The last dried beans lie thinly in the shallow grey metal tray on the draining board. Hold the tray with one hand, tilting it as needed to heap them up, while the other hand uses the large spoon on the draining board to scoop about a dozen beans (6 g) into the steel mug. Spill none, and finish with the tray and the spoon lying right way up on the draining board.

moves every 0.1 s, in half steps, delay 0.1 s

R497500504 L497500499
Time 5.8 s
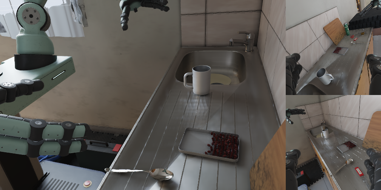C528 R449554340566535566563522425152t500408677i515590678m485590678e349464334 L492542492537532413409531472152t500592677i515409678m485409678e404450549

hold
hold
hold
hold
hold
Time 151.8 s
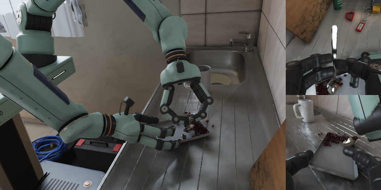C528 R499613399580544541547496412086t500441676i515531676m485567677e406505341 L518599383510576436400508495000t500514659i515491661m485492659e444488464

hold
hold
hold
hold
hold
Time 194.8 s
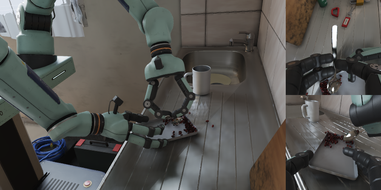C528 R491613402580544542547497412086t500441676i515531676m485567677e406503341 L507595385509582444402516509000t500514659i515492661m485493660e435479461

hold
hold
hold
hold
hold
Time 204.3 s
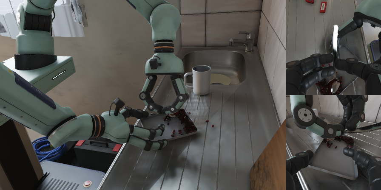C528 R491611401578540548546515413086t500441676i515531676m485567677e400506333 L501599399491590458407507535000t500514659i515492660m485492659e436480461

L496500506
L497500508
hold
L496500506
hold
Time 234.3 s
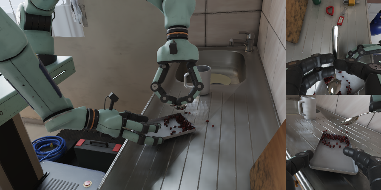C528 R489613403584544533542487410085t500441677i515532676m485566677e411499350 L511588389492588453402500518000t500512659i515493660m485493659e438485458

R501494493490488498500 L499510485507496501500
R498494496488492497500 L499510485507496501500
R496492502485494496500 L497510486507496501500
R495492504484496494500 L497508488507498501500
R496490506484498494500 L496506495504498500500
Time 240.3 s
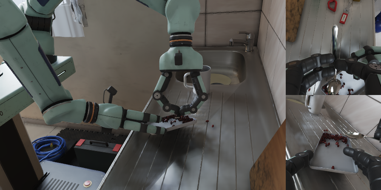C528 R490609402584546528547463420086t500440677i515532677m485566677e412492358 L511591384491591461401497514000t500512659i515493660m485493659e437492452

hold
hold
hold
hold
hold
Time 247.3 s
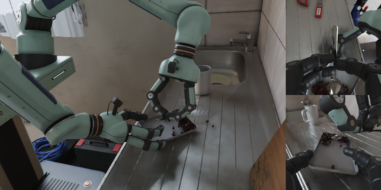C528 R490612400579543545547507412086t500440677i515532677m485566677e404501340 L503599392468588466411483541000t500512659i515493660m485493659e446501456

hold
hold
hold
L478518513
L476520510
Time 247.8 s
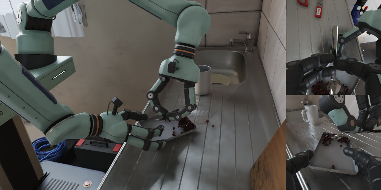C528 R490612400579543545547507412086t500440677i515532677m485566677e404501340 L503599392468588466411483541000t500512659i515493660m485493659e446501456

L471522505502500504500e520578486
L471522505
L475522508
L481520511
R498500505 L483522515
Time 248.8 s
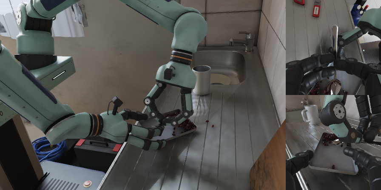C528 R490611400579543545547506412086t500440677i515532677m485566677e404501340 L500602390468588466411484542000t500512659i515493660m485493659e444502453

hold
hold
L487510520
L489510523
L493508528
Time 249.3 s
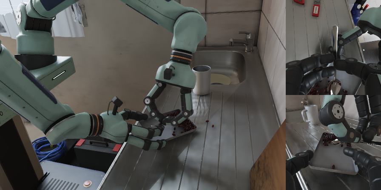C528 R490611400579543545547506412086t500440677i515532677m485566677e404501340 L501602391468589466411484542000t500512659i515493660m485493659e444502454

L493508528
L493506530
L492506529i500502498m500501500
L492508529
L492510529
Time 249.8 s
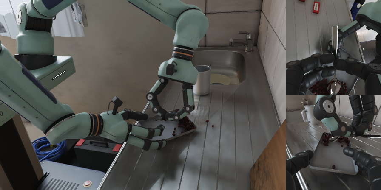C528 R490611400579543545547507412086t500440677i515532677m485566677e404501340 L503601396468588466411484542000t500512659i515493660m485493659e445500456

L492508529
L492508529
L493508526
L493508523
hold
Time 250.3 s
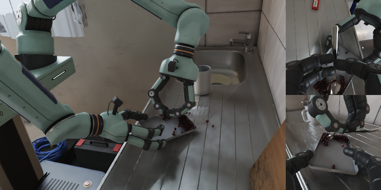C528 R490611400579543545547506412086t500440677i515532677m485566677e404501340 L504601400468588466411484542000t500512659i515493660m485493659e446499458

hold
R495500503
hold
hold
hold
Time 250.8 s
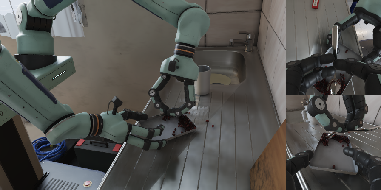C528 R490611400579543545547506412086t500440677i515532677m485566677e404501340 L504601401468588466411483542000t500512659i515493660m485493659e447499459

hold
L487508511
hold
hold
hold
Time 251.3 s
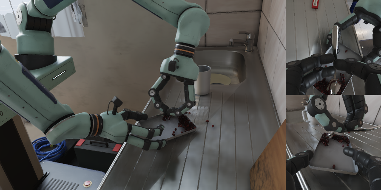C528 R490611400578543545547506412086t500440677i515532677m485566677e404501340 L504601401468588466411483542000t500512659i515493660m485493659e447499459

hold
hold
hold
hold
hold
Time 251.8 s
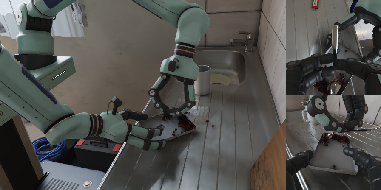C528 R490611400578543545547506412086t500440677i515532677m485566677e404501340 L504601401468588466411483542000t500512659i515493660m485493659e447499459

hold
hold
hold
hold
R497500504503502501500
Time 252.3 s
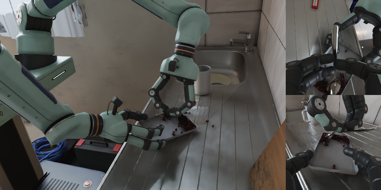C528 R490611400578543545547506412086t500440677i515532677m485566677e404501340 L504601401468588466411483542000t500512659i515493660m485493659e447499459

hold
hold
hold
hold
hold
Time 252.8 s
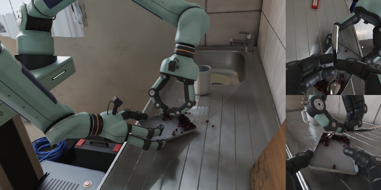C528 R490611400579543545547507412086t500440677i515532677m485565677e404501340 L504601401468588467411483542000t500512659i515493660m485493659e447499459

hold
hold
hold
hold
hold
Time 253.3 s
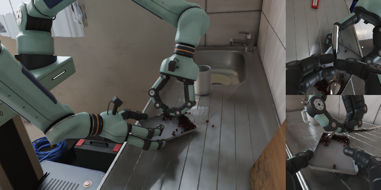C528 R490611400579543545547507412086t500440677i515532677m485565677e404501340 L504601401468589467411483542000t500512659i515493660m485493659e447499459

hold
hold
hold
hold
hold
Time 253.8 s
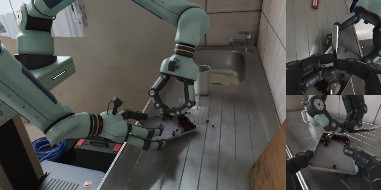C528 R490611400579543545547507412086t500440677i515532677m485565677e404501340 L504601401468589467411483542000t500512659i515493660m485493659e447499459

hold
hold
hold
hold
hold
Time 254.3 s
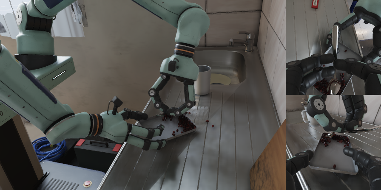C528 R490611400579543545547507412086t500440677i515532677m485565677e404501340 L504601401468589467411483542000t500512659i515493660m485493659e447499459

hold
hold
hold
hold
hold
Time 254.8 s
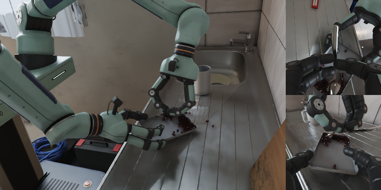C528 R490611400579543545547507412086t500440677i515532677m485565677e404501340 L504601401468589467411483542000t500512659i515493660m485493659e447499459

hold
hold
hold
hold
hold
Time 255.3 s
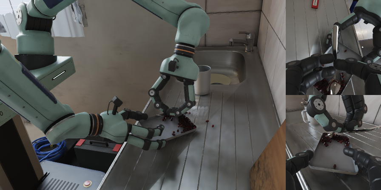C528 R490611400579543545546507412086t500440677i515532677m485565677e404501340 L504601401468589467411483542000t500512659i515493660m485493659e447499459

hold
hold
hold
L487508504499498503500
L486506503
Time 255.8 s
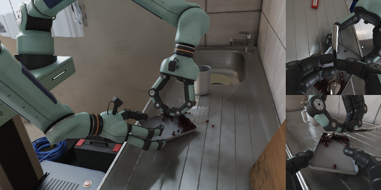C528 R490611400579543545546507412086t500440677i515532677m485566677e404501340 L504601401468588466411483542000t500512659i515493660m485493659e447499459

L486504498496500502500
L485502496495500498500
L488498499489500492500
L487494502485502487500
L486494507481504483500
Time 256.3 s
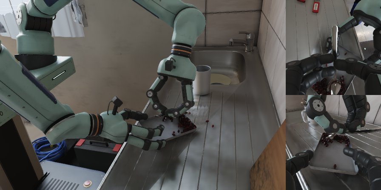C528 R490611400579543545546507412086t500440677i515532677m485566677e404501340 L503600399471588462410489543000t500512659i515493660m485493659e446496460

L486494509479504479500
L486494511479504479500
L486494511477504480500
L486494511477504480500
L486496511480504481500
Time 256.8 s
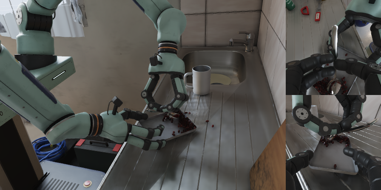C528 R490611400579543545546507412086t500440677i515532677m485566677e404501340 L500599401486582445413516547000t500512659i515493660m485493659e444481473

R495502504500500500500 L486496509483504484500e526522521
L488496508488502488500i500502500
L493498504493502495500
R496500502 L495500503
hold
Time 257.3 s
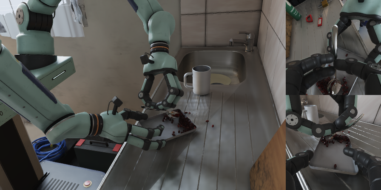C528 R490611400579543545546507412086t500440677i515532677m485566677e404501340 L498598402491578438416528547000t500512659i515493660m485493660e445478481

hold
hold
L498504501
L498506501500500500500
L496506502
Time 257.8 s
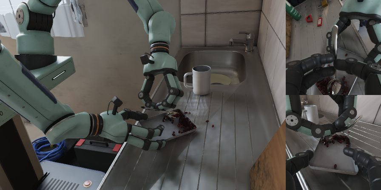C528 R490611400579543545546507412086t500440677i515532677m485566677e404501340 L498598402491578438416528547000t500512659i515493660m485493660e445478481

L496506502
L496504500500500500500
hold
hold
hold
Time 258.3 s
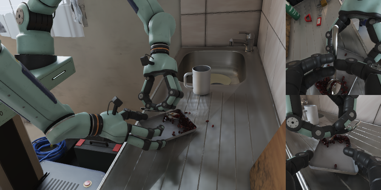C528 R490611400579543545546507412086t500440677i515532677m485566677e404501340 L498599402491578438416527548000t500513659i515493660m485493660e445479480

hold
L497502504
L499502507
L500500513
L502500519
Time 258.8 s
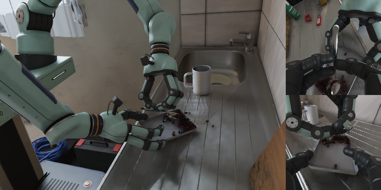C528 R490611400579543545546507412086t500440677i515532677m485566677e404501340 L498599403491578438416527548000t500513659i515493660m485493660e445479480

L502498521
L501498520
L501498515
L500500509
L498502505
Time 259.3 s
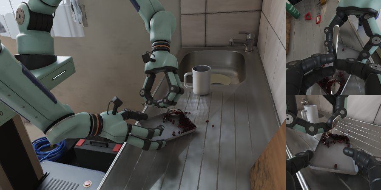C528 R490611400579543545546507412086t500440677i515532677m485566677e404501340 L499599408491578438416527547000t500513659i515494660m485493660e446478484

hold
hold
hold
hold
hold
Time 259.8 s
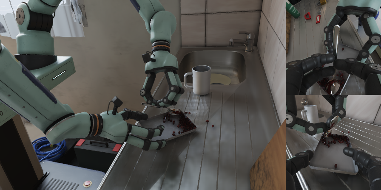C528 R490611400579543545546507412086t500440677i515532677m485566677e404501340 L499599408491578438416527548000t500513659i515494660m485493660e446478484

hold
hold
hold
hold
hold
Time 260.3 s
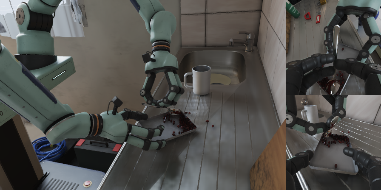C528 R490611400579543545546507412086t500440677i515532677m485566677e404501340 L499599408491578438416527548000t500513659i515494660m485493660e446478484

hold
hold
hold
hold
hold
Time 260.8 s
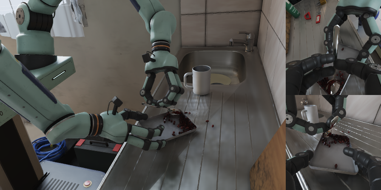C528 R490611400579543545546507412086t500440677i515532677m485566677e404501340 L499599408491578438416527548000t500513659i515494660m485493660e446478484

hold
hold
hold
hold
hold
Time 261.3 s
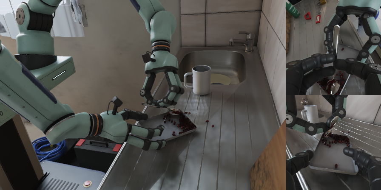C528 R490611400579543545546507412086t500440677i515532677m485566677e404501340 L499599408491578438416527548000t500513659i515494660m485493660e446478484

hold
hold
hold
hold
hold
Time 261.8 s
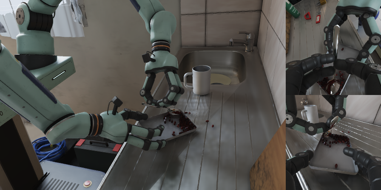C528 R490611400579543545546507412086t500440677i515532677m485566677e404501340 L499599408491578438416527548000t500513659i515494660m485493660e446478484

hold
hold
hold
hold
hold
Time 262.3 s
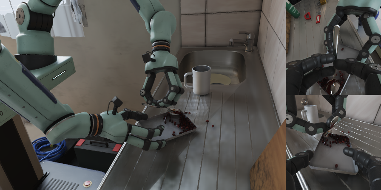C528 R490611400579543545546507412086t500440677i515532677m485566677e404501340 L499599408491578438416527548000t500513659i515494660m485493660e446478484

hold
hold
hold
hold
hold
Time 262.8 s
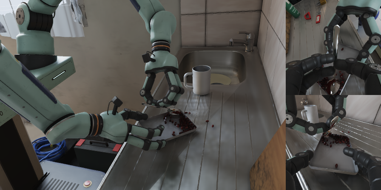C528 R490611400579543545546507412086t500440677i515532677m485566677e404501340 L499599408491578438416527548000t500513659i515494660m485493660e446478484

hold
hold
hold
hold
hold
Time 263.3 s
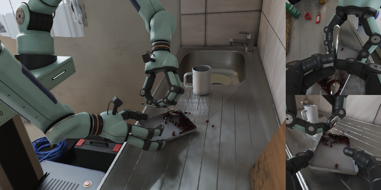C528 R490611400579543545546507412086t500440677i515532677m485566677e404501340 L499599408491578438416527548000t500513659i515494660m485493660e446478484

hold
hold
hold
hold
hold
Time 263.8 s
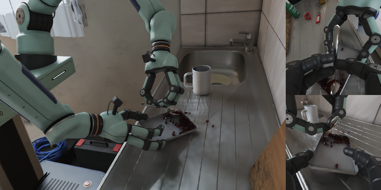C528 R490611400579543545546507412086t500440677i515532677m485566677e404501340 L499599408491578438416527548000t500513659i515494660m485493660e446478484

hold
hold
hold
hold
hold
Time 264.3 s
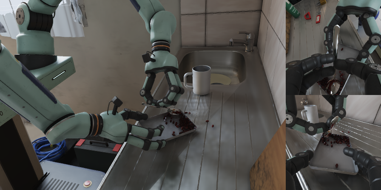C528 R490611400579543545546507412086t500440677i515532677m485566677e404501340 L499599408491578438416527548000t500513659i515494660m485493660e446478484

hold
hold
hold
L497500499
L497498495
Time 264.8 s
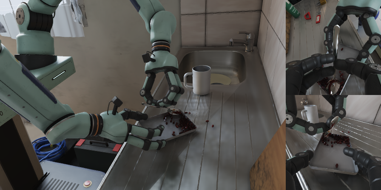C528 R490611400579543545546507412086t500440677i515532677m485566677e404501340 L499599408491578438416527548000t500513659i515494660m485493660e446478484

L497494488
L495490485
L498484483501498502500
L502480481502496504500
L506476479504494505500
